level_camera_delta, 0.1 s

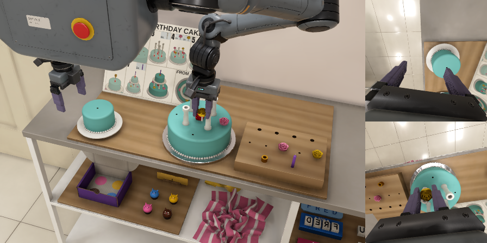R 67 851 1037, 0 100 0, -95 0 30, 30. L -358 869 1124, 4 100 -2, 48 0 88, 94. Base. Camera 1054, 1 65 76, 100 -1 0

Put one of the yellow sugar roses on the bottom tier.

R476528500500500500497 L500500500 B500500500
